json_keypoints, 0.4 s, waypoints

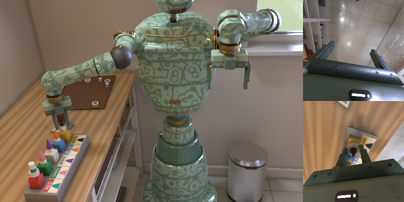R 442 -466 1002, 1 0 -100, -49 87 0, 35. L 534 207 1240, 0 0 -100, 0 100 0, 110. Base. Camera 1537 102 1746, -86 -14 -49, -12 99 -6
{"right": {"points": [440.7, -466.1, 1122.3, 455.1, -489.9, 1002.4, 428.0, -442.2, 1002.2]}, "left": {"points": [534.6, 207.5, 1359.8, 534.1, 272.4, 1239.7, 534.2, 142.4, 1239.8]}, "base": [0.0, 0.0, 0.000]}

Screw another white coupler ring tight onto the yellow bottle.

{"right": {"points": [440.8, -467.6, 1118.9, 444.7, -491.4, 998.8, 438.6, -442.8, 998.9]}, "left": {"points": [534.3, 207.4, 1359.8, 533.8, 272.3, 1239.8, 533.9, 142.3, 1239.8]}, "base": [-0.1, 0.0, 0.000]}
